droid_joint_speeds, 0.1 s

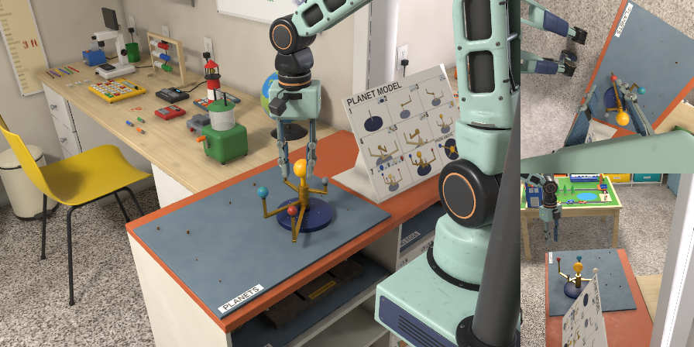R joints 17 6 28 117 -3 57 -118, 406 62 249, 0 0 -100, 76 65 0, 37. Torso joints 321. Camera -286 645 747, 71 -50 -49, -60 -79 -7

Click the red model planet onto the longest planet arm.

done
